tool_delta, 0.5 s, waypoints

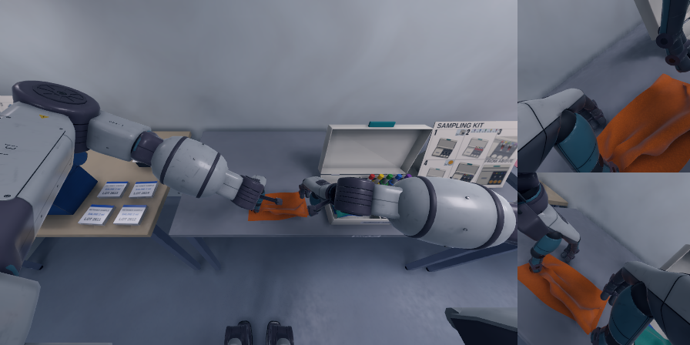R 189 582 335, 0 100 -1, -18 1 98, 56, tips 21 20 153, 30 96 155, 6 96 155. L -1 651 397, 0 100 0, -12 0 -99, 75, tips 21 -9 153, 30 -104 155, 6 -104 154. Base. Head 0 50. Camera 671, 0 77 64, 100 0 0

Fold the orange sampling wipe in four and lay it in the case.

R500500500500500500499t500501500i500500500m500499500 L500503488501501497491t501493500i500504500m500504500 B500500500 E500500
